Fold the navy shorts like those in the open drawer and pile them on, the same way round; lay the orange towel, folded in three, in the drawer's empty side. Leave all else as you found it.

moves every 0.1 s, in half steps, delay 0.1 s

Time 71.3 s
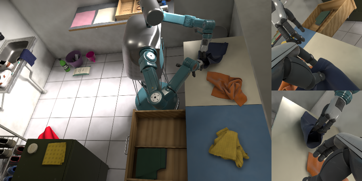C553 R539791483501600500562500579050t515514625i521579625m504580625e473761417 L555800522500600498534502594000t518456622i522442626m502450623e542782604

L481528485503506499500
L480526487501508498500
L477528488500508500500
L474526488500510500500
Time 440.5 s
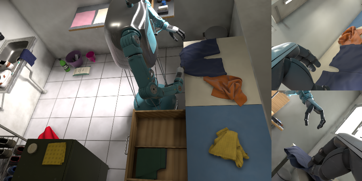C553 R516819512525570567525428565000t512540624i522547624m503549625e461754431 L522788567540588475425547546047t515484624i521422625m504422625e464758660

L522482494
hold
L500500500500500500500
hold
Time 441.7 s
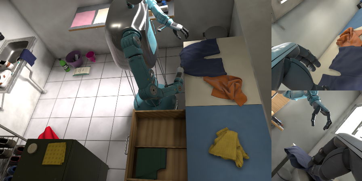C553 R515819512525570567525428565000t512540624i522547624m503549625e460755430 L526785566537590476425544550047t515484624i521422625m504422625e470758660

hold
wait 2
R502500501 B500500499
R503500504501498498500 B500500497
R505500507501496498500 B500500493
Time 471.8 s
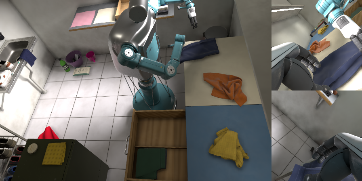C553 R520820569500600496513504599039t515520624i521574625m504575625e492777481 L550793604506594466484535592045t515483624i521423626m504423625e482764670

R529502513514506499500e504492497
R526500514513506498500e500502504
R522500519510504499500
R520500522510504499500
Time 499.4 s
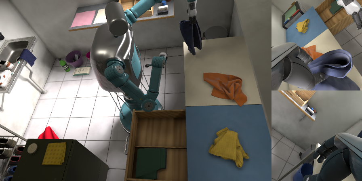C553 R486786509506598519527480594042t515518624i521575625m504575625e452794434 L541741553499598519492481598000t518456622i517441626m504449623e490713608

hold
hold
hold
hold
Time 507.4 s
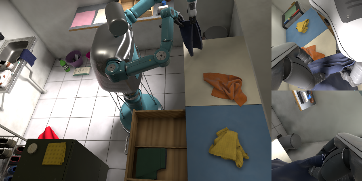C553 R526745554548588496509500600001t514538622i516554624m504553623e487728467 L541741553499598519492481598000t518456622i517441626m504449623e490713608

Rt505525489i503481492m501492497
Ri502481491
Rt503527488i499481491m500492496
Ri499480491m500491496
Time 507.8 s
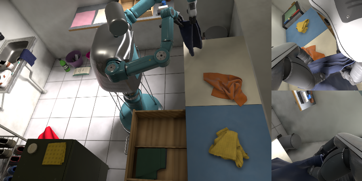C553 R526745554548588496509500600000t516537622i520553624m504552624e487728467 L541741553499598519492481598000t518456622i517441626m504449623e490713608

hold
Rt503528488
Rt503529487i499479490
Rm501491496
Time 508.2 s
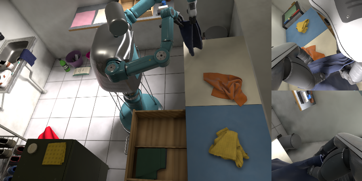C553 R526745554548588496509500600000t516537623i520553625m504552624e487728467 L541741553499598519492481598000t518456622i517441626m504449623e490713608

Rm501490495
Rt503530486i498478490
hold
R499498497 L498498499
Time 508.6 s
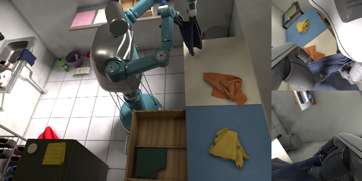C553 R526745554548588496509500600000t516537624i521551625m504551625e487728467 L541741553499598519492481598000t518456622i517441626m504449623e490713608

R499492497501500503500m501490495e499486497 L499494497
R498488495500500504500t503531486i497478489e498478495 L498492495497502501500
R498486492499500506500m500489495e498478495 L498490492497504501500
R498486492501500507500e499480497 L498490492497504501500
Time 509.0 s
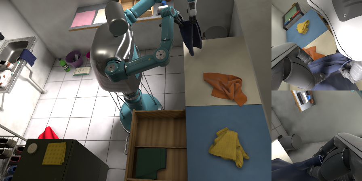C553 R525743553545589496509500600000t516536624i522551626m505551625e487725466 L540740552498598518493482598000t518456622i517441626m504449623e490713607

R499482493501500507500t503532485e497476496 L499488493m501506497
R497482494501500507500e497478494 L497488494496502500500
R497484494501500507500i497478489e497478496 L497488494496504500500
R498484492501500507500e497478494 L499488493496504500500
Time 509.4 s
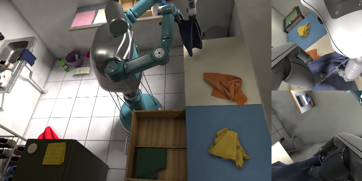C553 R525740551540591496509500600000t516536624i522551626m502550625e487720465 L540737550499599515496485599000t518456622i517441626m504448623e490712606

R498482492501500507500t503533485e497482496 L499488490
R498482492501500507500i497477489e496480498 L498488492498502499500
R498484492500500509500m503490495e496484495 L497488494496504500500
R497482494501500507500i497476488e495478497 L498486492
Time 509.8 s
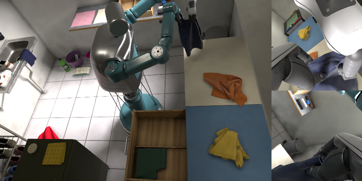C553 R524736550535594496509500600000t516536624i522551626m504550625e486716464 L539734548499599513498487599000t518456622i517441626m504448623e491711605

R497486494501500507500t503534484m501489494e496484495 L499490493497502501500
R497482494501500507500e496480495 L499488493496504498500
R497490494501500507500e494486499 L498494495
R500490496e496484498 L500492496498502499500
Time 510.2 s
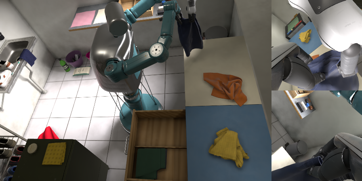C553 R523733548531595497509500600000t516536625i522551626m502549625e485713464 L539733547500599511500489599000t518456622i517441626m504448623e491711604

Rm503489494
hold
hold
hold
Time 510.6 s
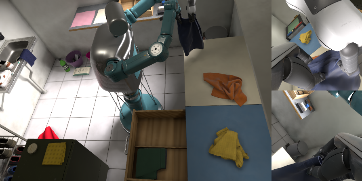C553 R523733548530595497509500600000t516536625i522551626m507550626e485711463 L539732546500599510500490599000t518456622i517441626m504448623e491711604

hold
hold
hold
hold
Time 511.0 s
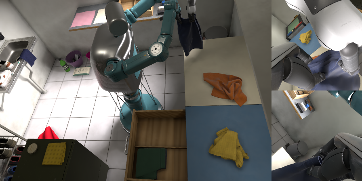C553 R523733548530595497509500600000t516536625i522551626m507550626e485711464 L539732547500599510500490599000t518456622i517441626m504448623e491711604

hold
hold
hold
hold
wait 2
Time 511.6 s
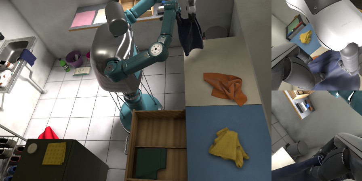C553 R523733548530595497509500600000t516536625i522551626m507550626e485711464 L539732547500599510500490599000t518456622i517441626m504448623e491711604

hold
hold
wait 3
R499498497496500503500 L499500497496500503500
R498498492492500502500e494482506 L498500492492500502500
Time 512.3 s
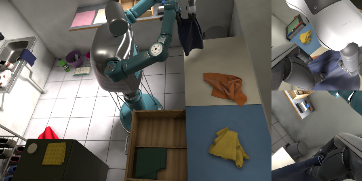C553 R523733548530595497509501600000t516536625i522551626m507550626e485711464 L539732546500599510500490599000t518456622i517441626m504448623e491711604

R497496489489500503500 L498500487487500502500
R497496485487502502500e492476507 L498500487486500501500
R497498485485500503500e487472507 L499500486485500503500
R497496485485500503500 L499500486485500503500
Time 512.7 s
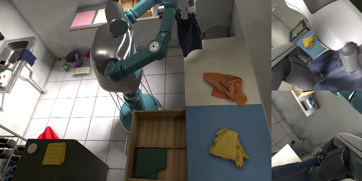C553 R523732545528595489509509599000t516536625i522551626m507550626e483708465 L538732544498600501501499600000t518456622i517441626m504448623e491713605

R496496486485500503500 L497502485485500503500
R496498486485502503500e489482512 L497502485485500503500
R497498485485502503500e485474510 L497500485485500503500
R497496485485500503500e486478513 L497500485485500503500
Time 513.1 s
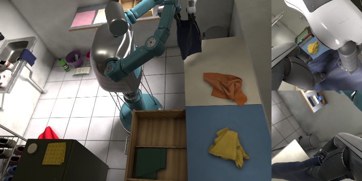C553 R522732541525594478509520597000t517536625i522551626m507550625e481703468 L538733540495599490501510599000t518456622i517441626m504448623e491716607

R497496485486500504500e490484515 L497500485486500501500
R497498485486500504500e490484515 L499502486485500503500
R497498485485500503500e488484514 L498502487485500503500
R496496486486502501500e489482517 L498502487487500502500
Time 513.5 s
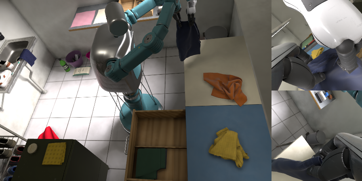C553 R521731537522592467508532594000t517536625i522551626m507550625e478698471 L537733536493597478500523597000t518456622i517441626m504448623e492720609

R497496489487500502500e490488515 L498502487487500502500
R497498489490500501500e492488511 L499502490490500501500
L501502494495500502500
L499500497497500501500
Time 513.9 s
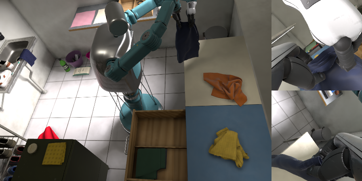C553 R521731535521589461508538592000t517536625i522551626m507550626e477696473 L536733534492595471500529596000t518456622i517441626m504448623e492723609

hold
hold
hold
R500498500
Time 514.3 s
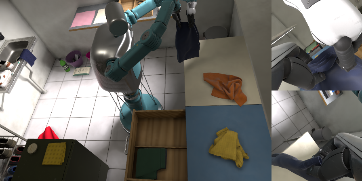C553 R521731535521589461508538592000t517536625i522551626m507550626e476696473 L536733533492595470500530596000t518456622i517441626m504448623e492723610

hold
hold
hold
hold
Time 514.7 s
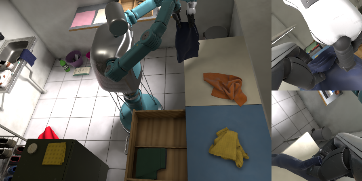C553 R521730535521589461508538592000t517536625i522551626m507550626e476696473 L536733533492595470500530596000t518456622i517441626m504448623e492723610

hold
hold
hold
hold
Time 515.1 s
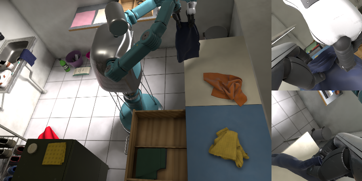C553 R521731535521589461508538592000t517536625i522551626m507550626e476696473 L536733533492595471500530596000t518456622i517441626m504448623e492723610

hold
hold
hold
hold
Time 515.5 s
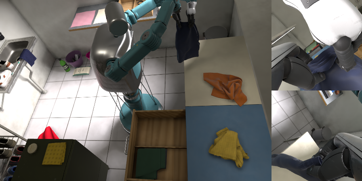C553 R521731535521589461508538592000t517536625i522551626m507550625e476696473 L536733533492595471500530596000t518456622i517441626m504448623e492723609

hold
hold
hold
hold
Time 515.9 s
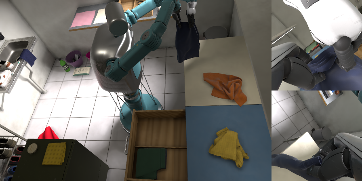C553 R521731535521589461508538592000t517536625i522551626m507550625e476696473 L536733533492595471500530596000t518456622i517441626m504448623e492723609

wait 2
B501501498
B502501493
B503502486
R500500500499500502500 B503503479
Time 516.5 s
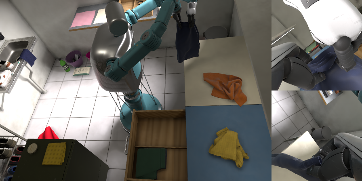C553 R522731533521589460510538592000t517536625i522551626m507550625e476696472 L537733531491595471502530595000t518456622i517441626m504448623e494723608

B505503472
B506504466
B507505460
B509506454
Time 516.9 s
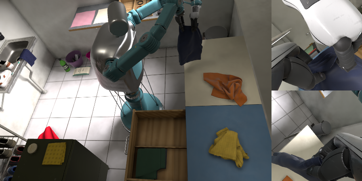C553 R525731522516589458519539590000t516536625i522551626m507550625e474696466 L540733518488595472512530595000t518456622i517441626m504448623e506723599

B510506448
B511507443
B511507438
B512508434
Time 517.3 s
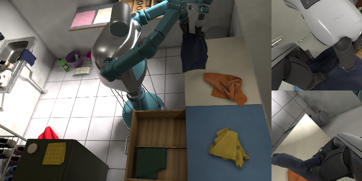C553 R528731505509589456533539586000t516536625i522550626m507550626e470696460 L543733500484595474526530592000t519456622i517441626m504449623e518723587

B513508430
B514508426
B515509423
B515509421
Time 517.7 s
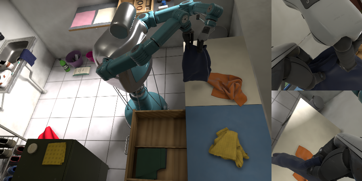C553 R528731477498590455553539575000t516536625i522550626m507550626e459696446 L541733468478595479548530583000t519456622i517441626m504449623e540723556

B515509419
B515509418
R498498499 B515510418
B516510418
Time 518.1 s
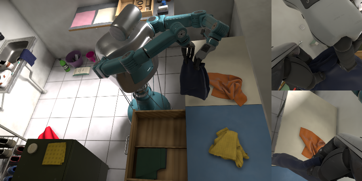C553 R520731450487590457570539560000t516536625i522550626m508550626e446696437 L530733438473595485567530568000t519456622i517441626m504449623e552723523

B516509418
B515509419
B515509421
B514509423
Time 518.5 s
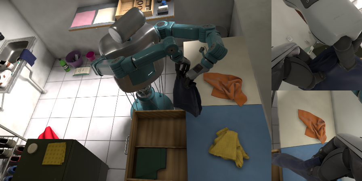C553 R508731428478590461582539543000t515536625i522550626m508550626e435696433 L516733414471595491580529552000t520456622i517441626m504449623e555723497

B514508426
B513508429
B513508433
B512507437
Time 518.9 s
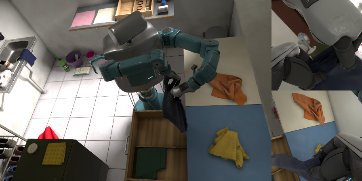C553 R489730407469590468590539521000t515536625i522550626m508550626e417696430 L493733392469595499591529530000t520456622i517441626m504450623e551723458

B511507442
B509506448
B508506453
B508505459
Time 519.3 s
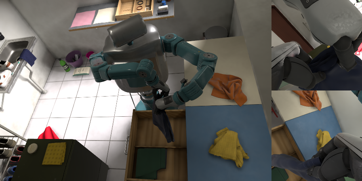C553 R474730396464590474592539506000t515536625i522550626m508550626e407696431 L475733381470595504594529514000t520456622i517441626m504450623e543723436

B507504465
B505503471
B504503478
Li503524490 B503502485
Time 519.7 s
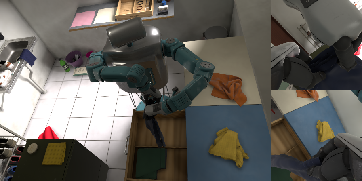C553 R465730391462590477592539497000t515536625i522550626m508550626e401696432 L464733376470595507595529506000t520455622i517441626m504450623e538723425

B501501492
hold
Li503524490
hold
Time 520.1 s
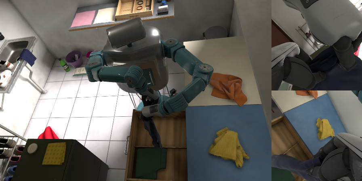C553 R463730391461589478592539496000t515536625i522550626m508550626e400696432 L463733375470595507595530504000t520456622i517441626m504450623e537723423

Lt499475487
hold
hold
Lm500504498
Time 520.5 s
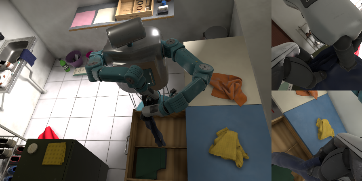C553 R463730391461589478592539496000t515536625i522550626m508550626e400696432 L463733375470595507595530504000t523456622i521441626m504451622e537723423

hold
hold
Li498525489
hold
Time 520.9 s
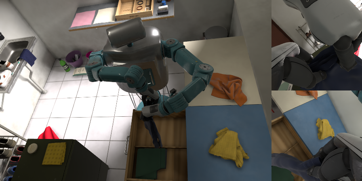C553 R463730391461589478592539496000t515536625i522550626m508550626e400696432 L463733375470595507595530504000t523456622i521441626m504451622e537723423

hold
Lm501504498
hold
hold
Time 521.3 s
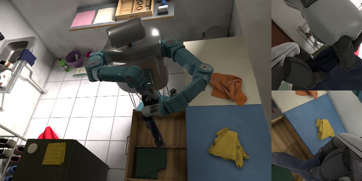C553 R463730391461589478592539496000t515536625i522550626m508550626e400696432 L463733375470595507595530504000t523456622i521441626m505451622e537723423

hold
hold
hold
hold
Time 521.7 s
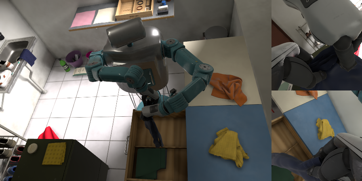C553 R463730391461589478592539496000t515536625i522550626m508550626e400696432 L463733375470595507595530504000t523456622i521441626m505451623e537723423

hold
hold
hold
hold
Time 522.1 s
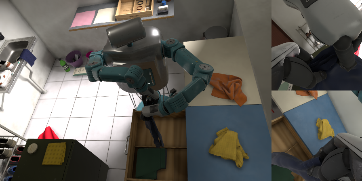C553 R463730391461589478592539496000t515536625i522550626m508550626e400696432 L463733375470595507595530504000t523456622i521441626m505451623e537723423

hold
hold
hold
hold
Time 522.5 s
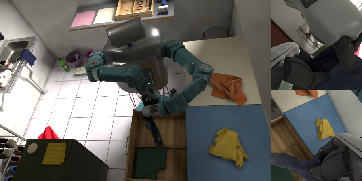C553 R463730391461589478592539496000t515536625i522550626m508550626e400696432 L463733375470595507595530504000t523456622i521441626m505451623e537723423

hold
hold
hold
hold
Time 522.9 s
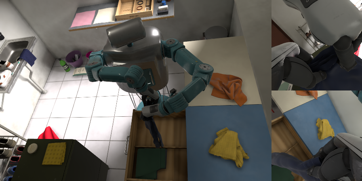C553 R463730391461589478592539496000t515536625i522550626m508550626e400696432 L463733375470595507595530504000t523456622i521441626m505451623e537723423

hold
hold
hold
hold
hold
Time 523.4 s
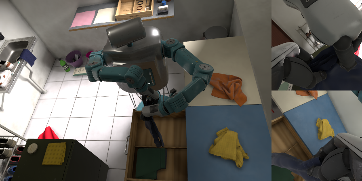C553 R463730391461589478592539496000t515536625i522550626m508550626e400696432 L463733375470595507595530504000t523456622i521441626m505451623e537723423

hold
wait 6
R500504500 L500504500e497514496
R501516498e498516495 L499516497e492544486
R499532497e497532489 L499534497e488570480
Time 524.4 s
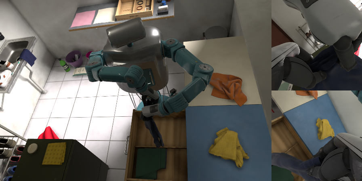C553 R464731391461589478592539496000t515536625i522550626m508550626e400696432 L463733375470595507595530504000t523456622i521441626m505451623e537724423

R500546496e494542485 L500548496e489586478
R500554496e491546484 L502556496e491588479
R500554500503500499500e489546483 L500554500502500501500e492584482
R500548500e491542484 L499548502e493572483
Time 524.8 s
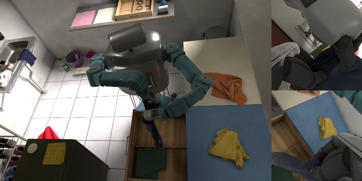C553 R463742390461589478592539496000t515536625i522550626m508550626e398707428 L463744374470595507595530505000t523456622i521441626m505451623e534745418

R500540500500500500500e493538487 L500542500e494562485
R500538500e493536487 L500540500e494556485
R500536500e493534487 L500536500e494552485
R500532500e495532488 L499532502e494548485
